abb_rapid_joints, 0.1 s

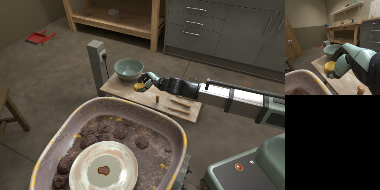R joints -46 87 97 97 135 33 -80, 634 533 123, 35 62 -70, 93 -29 21, 44, tips 16 17 125, 21 75 125, 4 77 125, -13 72 122. Torso joints 345. Camera -78 778 794, 67 -24 -70, -34 -94 0
MoveAbsJ [-46.3,86.8,96.7,96.7,135.0,33.2,-79.7], vmax, fine, tool0;
g_MoveTo 44.2;
Set_thumb [15.7,16.9,124.6];
Set_index [20.9,75.4,125.1];
Set_middle [3.6,76.6,125.3];
Set_ring [-13.2,72.3,122.1];
Set_torso [345.0];

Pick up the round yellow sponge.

MoveAbsJ [-52.5,86.1,92.0,92.0,130.5,33.1,-75.7], vmax, fine, tool0;
g_MoveTo 30.0;
Set_thumb [14.7,20.1,124.6];
Set_index [20.9,75.7,125.1];
Set_middle [3.9,74.5,124.8];
Set_ring [-12.9,69.9,121.8];
